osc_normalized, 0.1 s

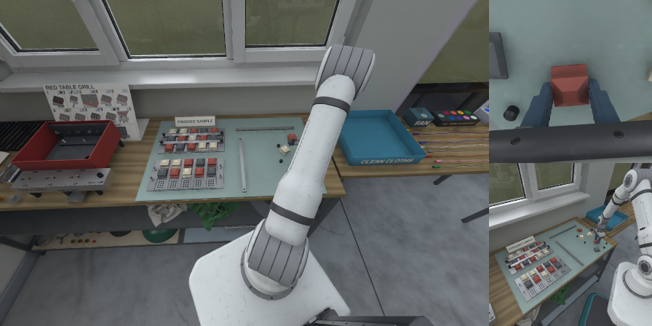R 361 -390 31, 0 1 -100, 68 -73 -1, 39. Base. Head -27 52. Camera -9 115 793, 55 -28 -79, -46 -89 0

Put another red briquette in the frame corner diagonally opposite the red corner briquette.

[0.015, 0.028, 0.083, -0.012, 0.007, 0.028, 0.43, 0.000, 0.000, 0.000, 0.000, 0.000]
